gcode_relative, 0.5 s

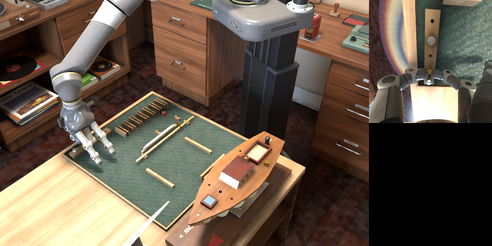R 758 72 854, 0 0 -100, -39 92 0, 5, tips 0 -17 159, 30 124 157, 0 12 161, -30 124 157. Base. Camera 888 1158 1806, -34 -69 -64, -89 46 -2

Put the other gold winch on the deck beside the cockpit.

G91 G1 X0.0 Y-0.1 Z2.4 A0.0 B0.0 C0.0 S0.0
M100 (thumb) 0.0 5.4 -2.2
M100 (index) 0.0 -12.6 10.0
M100 (middle) 0.0 0.6 -1.5
M100 (ring) 0.0 -12.4 8.9
